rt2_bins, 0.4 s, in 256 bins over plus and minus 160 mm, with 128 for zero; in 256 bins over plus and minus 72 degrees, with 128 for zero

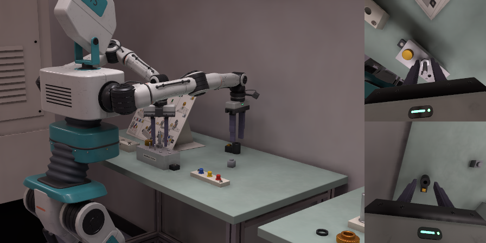R 648 -290 893, 0 0 -100, -99 -10 0, 58. L 327 -132 899, 0 0 -100, 67 -74 0, 37. Base. Camera -1121 -1632 1462, 71 67 -22, 69 -73 0

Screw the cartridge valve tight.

0 128 128 128 128 128 128 139 128 129 128 128 128 130 254 128 128 128
